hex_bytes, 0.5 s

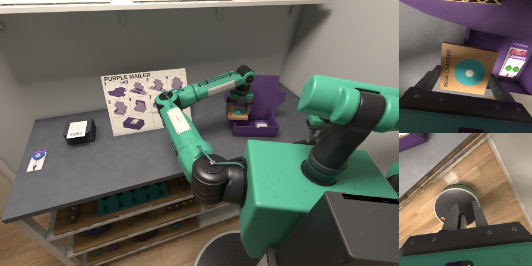R 518 596 635, -1 100 0, 100 1 -9, 30. L 224 628 860, 0 100 0, 100 0 1, 99. Base. Camera 747, 3 67 74, 100 -4 0

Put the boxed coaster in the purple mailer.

7FF80A801800800800BA7864B1D844800800800304800800800
